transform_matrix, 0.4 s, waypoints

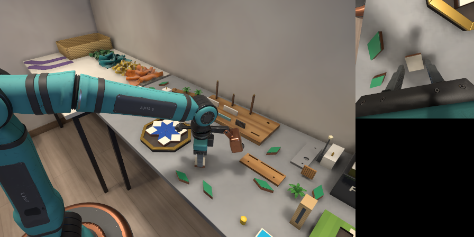R 637 -8 34, 0 0 -100, 48 88 0, 51. Base. Camera 387 -508 637, 25 77 -59, 94 -35 -5
matrix: -0.877 0.480 0.002 0.637 0.480 0.877 0.001 -0.008 -0.001 0.002 -1.000 0.034; gripper: 0.051
base: 0.000 0.000 0.000

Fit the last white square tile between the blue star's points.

matrix: -0.877 0.480 0.002 0.637 0.480 0.877 0.001 -0.007 -0.001 0.002 -1.000 0.026
